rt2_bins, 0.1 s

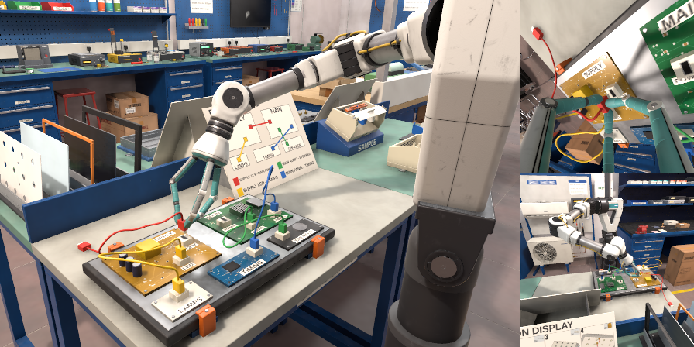R 513 -66 946, 10 53 -84, -98 -12 -18, 10, tips 0 -16 198, 3 2 196, -12 10 199. Base. Camera 36 580 1377, 39 -84 -37, -90 -43 2

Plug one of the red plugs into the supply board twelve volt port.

0 127 128 125 130 125 130 242 128 128 128 128 128 128 128 128 128 128 128 128
